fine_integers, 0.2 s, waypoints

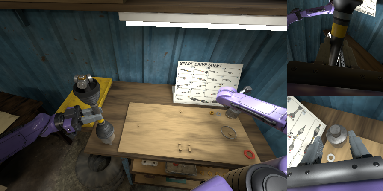R 365 -724 147, 2 -77 -64, -100 -2 0, 59. L 492 9 290, -16 -99 1, 99 -16 0, 25. Base. Head -23 45. Camera 126 -32 714, 65 -28 -71, -40 -92 0
36523,-72351,14745,17200,-16892,8060,5885,49167,940,28958,13151,11186,-13269,2461,0,0,0,-4086,7850

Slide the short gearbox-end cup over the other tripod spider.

36513,-74425,13024,17211,-16895,8076,5885,49084,954,29132,13121,11157,-13290,1453,3,1,-4,-4073,7850
